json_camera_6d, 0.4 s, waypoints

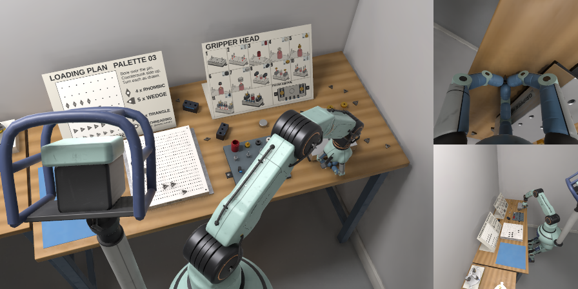R 421 79 1642, 1 56 83, -31 -79 53, 7, tips 0 -13 132, 10 5 131, -9 5 132. Base. Camera 1409, -1 -56 -83
{"arm": {"position": [0.421, 0.079, 1.642], "rotation": [-0.951, 0.262, -0.163, -0.309, -0.789, 0.532], "gripper": 0.007, "thumb": [0.000, -0.013, 0.132], "index": [0.010, 0.005, 0.131], "middle": [-0.009, 0.005, 0.132]}, "base": [0.000, 0.000, 0.000]}

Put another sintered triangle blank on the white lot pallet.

{"arm": {"position": [0.396, 0.062, 1.609], "rotation": [-0.946, 0.276, -0.172, -0.325, -0.785, 0.528], "gripper": 0.000, "thumb": [0.000, -0.010, 0.130], "index": [0.006, 0.003, 0.129], "middle": [-0.004, 0.002, 0.128]}, "base": [0.000, 0.000, 0.000]}
